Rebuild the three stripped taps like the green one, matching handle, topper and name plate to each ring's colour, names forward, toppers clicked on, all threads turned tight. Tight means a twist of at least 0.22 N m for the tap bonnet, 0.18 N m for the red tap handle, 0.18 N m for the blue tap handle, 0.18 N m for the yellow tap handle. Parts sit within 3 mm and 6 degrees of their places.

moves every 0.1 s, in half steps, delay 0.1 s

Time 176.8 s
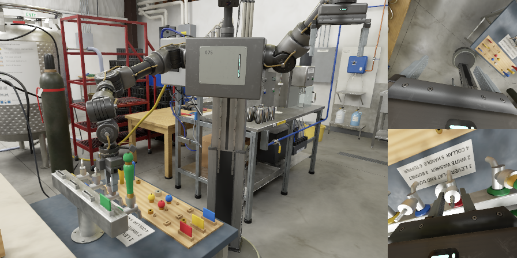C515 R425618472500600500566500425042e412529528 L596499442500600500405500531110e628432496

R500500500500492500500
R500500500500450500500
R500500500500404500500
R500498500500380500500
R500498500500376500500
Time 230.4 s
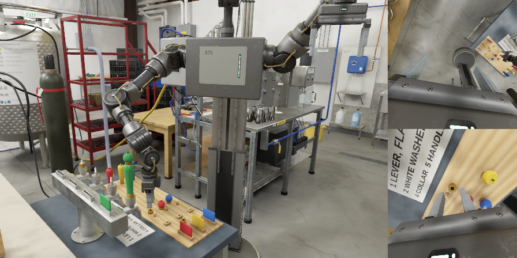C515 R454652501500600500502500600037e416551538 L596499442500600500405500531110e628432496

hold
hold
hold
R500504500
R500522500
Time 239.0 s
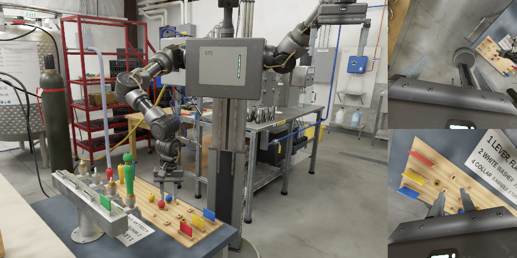C515 R478637484500600501400500490036e435531513 L596499442500600500405500531110e628432496

R567568497499464498500
R537554498497476500500
R516538500498488501500
R501522502500496500500
hold
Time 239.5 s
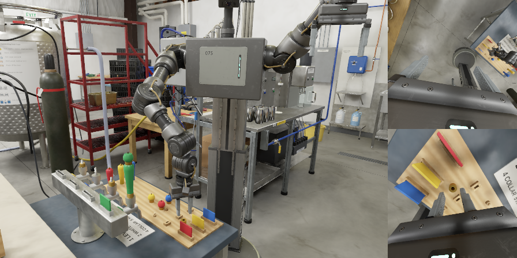C515 R490652484499600500405500468036e452542511 L596499442500600500405500531110e628432496

hold
hold
hold
R498520501
R497542500
R498544501
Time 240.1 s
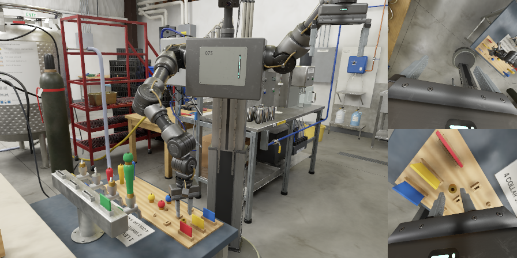C515 R490655484500600501405500467036e454545512 L596499442500600500405500531110e628432496

R500532500
R500518500
hold
hold
R500500500498500501463
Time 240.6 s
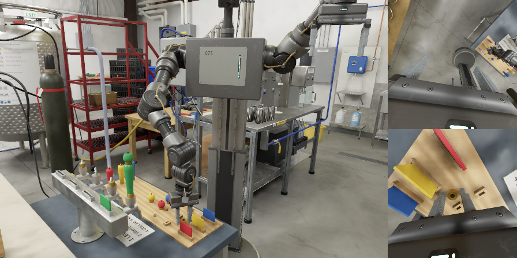C515 R490661484500600501405500467036e457548513 L596499442500600500405500531110e628432496

hold
R500500500
hold
hold
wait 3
R496476501502504499500
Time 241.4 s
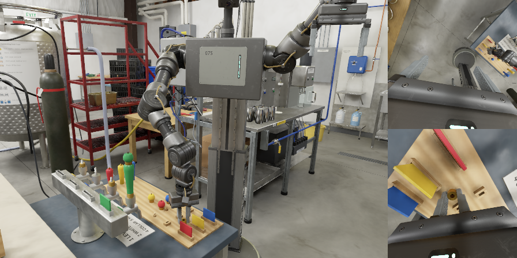C515 R490661484499600500405499467022e457548513 L596499442500600500405500531110e628432496

R486450501502508499500
R456430503500516500500
R423422506500522500500
R401420509500524500500
R391420509500524500500e393432520
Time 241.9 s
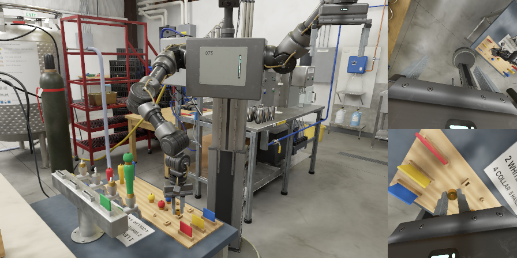C515 R482648485500600500403500477022e443540513 L596499442500600500405500531110e628432496

R391424512502522499500
R391424512502520499500
R391426512500522500500
R390424510500522500500
R389428513503524500500
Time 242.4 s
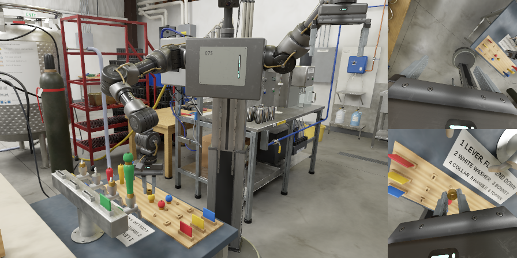C515 R453628487500600499400500497022e417523521 L596499442500600500405500531110e628432496

R388428511503524500500
R386430513500526500500
R385432514500530500500
R386438516500532500500e452452555
R389444516501534502500
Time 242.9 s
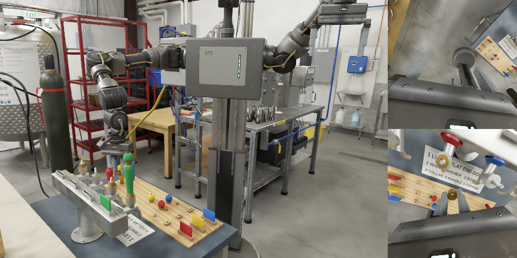C515 R424610490500600500402500520022e399510536 L596499442500600500405500531110e628432496

R409464515500528500500
R432486512500522500500
R461508506501516502500
R484520503
R498516501
